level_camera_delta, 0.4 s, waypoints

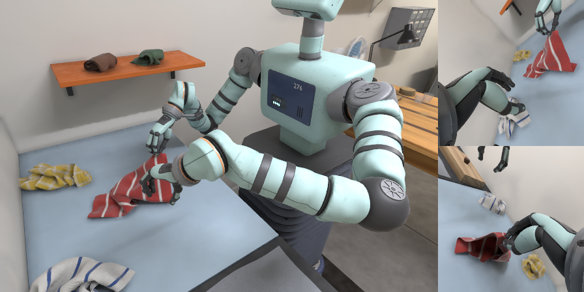R -172 458 682, -15 97 -20, -55 -25 -79, 0, tips 14 35 102, 18 48 104, 4 49 104. L -114 416 442, -18 98 6, 91 19 -37, 40, tips 13 -13 104, 18 -66 105, 4 -66 105. Base. Camera 1414, 2 53 85, 100 -3 0

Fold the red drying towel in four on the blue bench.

R523536513503501498499t500503499i500497499m500499500 L511529500498509496508t500505500i500496500m500496500 B500500500
